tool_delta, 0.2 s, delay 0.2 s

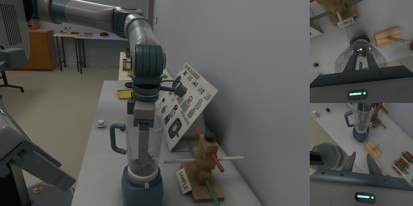R -156 277 277, 34 87 37, 73 0 -68, 44. L -10 363 463, 0 100 0, -2 0 -100, 33. Base. Camera 550, 3 42 91, 100 -6 0

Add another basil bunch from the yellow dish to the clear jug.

L500500474500500500500 B500500500
